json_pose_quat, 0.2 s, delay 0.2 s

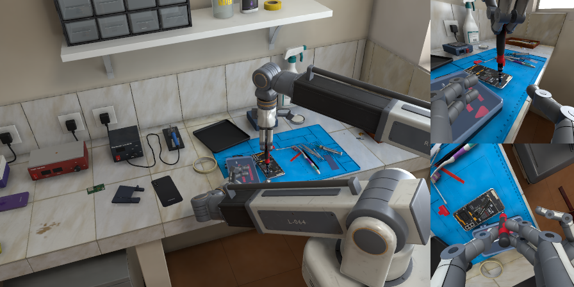R 576 188 148, 0 -1 -100, -90 43 0, 6, tips 0 -13 145, 12 12 146, -12 10 147. L 531 244 65, 52 -83 -22, -85 -53 0, 69, tips 0 44 145, 12 -42 147, -12 -43 147. Camera -360 583 896, 79 -19 -59, -28 -96 -7
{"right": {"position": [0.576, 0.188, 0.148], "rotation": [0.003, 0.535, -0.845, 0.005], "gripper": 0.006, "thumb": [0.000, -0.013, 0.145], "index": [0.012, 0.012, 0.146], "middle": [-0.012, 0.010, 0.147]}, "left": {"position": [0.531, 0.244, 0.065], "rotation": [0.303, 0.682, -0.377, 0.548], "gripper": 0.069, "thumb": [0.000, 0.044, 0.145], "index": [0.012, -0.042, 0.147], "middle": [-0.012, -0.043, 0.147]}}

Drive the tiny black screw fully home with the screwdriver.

{"right": {"position": [0.571, 0.189, 0.148], "rotation": [0.005, 0.808, -0.589, 0.003], "gripper": 0.000, "thumb": [0.000, -0.005, 0.142], "index": [0.012, 0.004, 0.143], "middle": [-0.012, 0.005, 0.145]}, "left": {"gripper": 0.070, "index": [0.012, -0.043, 0.147]}}
